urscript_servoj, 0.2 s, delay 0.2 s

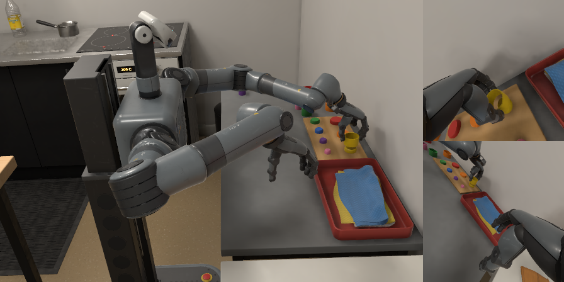R joints 55 111 -38 131 -80 57 -152, 426 -190 179, -1 0 -100, 95 32 -1, 79, tips 16 -1 124, 28 95 125, 6 95 124, -17 95 121. L joints 64 51 -59 93 47 -75 64, 701 157 71, -1 0 -100, -99 -13 1, 42, tips 17 -16 124, 26 -75 125, 6 -74 125, -14 -42 56. Torso joints 542. Base. Camera 268 -1098 829, -4 86 -51, 100 1 -7
servoj([0.9595, 1.9288, -0.6608, 2.2950, -1.3880, 0.9907, -2.6611]) # right
rq_move(44) # right
set_thumb([0.016, -0.001, 0.124]) # right
set_index([0.028, 0.095, 0.125]) # right
set_middle([0.006, 0.095, 0.124]) # right
set_ring([-0.017, 0.095, 0.121]) # right
servoj([1.1205, 0.8817, -1.0348, 1.6235, 0.8162, -1.3073, 1.1177]) # left
rq_move(142) # left
set_thumb([0.017, -0.016, 0.124]) # left
set_index([0.026, -0.075, 0.125]) # left
set_middle([0.006, -0.074, 0.125]) # left
set_ring([-0.014, -0.042, 0.056]) # left
set_torso([0.542])
set_base([0.000, 0.000, 0.0000])

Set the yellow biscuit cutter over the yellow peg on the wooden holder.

servoj([0.9594, 1.9299, -0.6609, 2.2953, -1.3872, 0.9899, -2.6617]) # right
set_thumb([0.016, 0.000, 0.124]) # right
servoj([1.1070, 0.8729, -1.0427, 1.6115, 0.8004, -1.2900, 1.1207]) # left
rq_move(181) # left
set_thumb([0.018, -0.026, 0.123]) # left
set_index([0.025, -0.069, 0.124]) # left
set_middle([0.006, -0.069, 0.123]) # left
set_ring([-0.013, -0.042, 0.056]) # left
set_base([0.000, 0.000, 0.0001])
